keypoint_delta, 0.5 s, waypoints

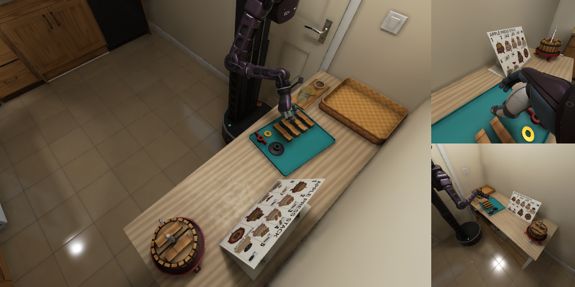R 360 863 693, 57 77 -29, -45 0 -89, 39, tips 13 14 105, 20 65 105, 6 66 105, -8 34 56, -18 33 50. Base. Camera 1066, -2 85 53, 100 2 0

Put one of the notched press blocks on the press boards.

R482651611485484411434484445t500500500i500500500r500500499l500500500 B500500500
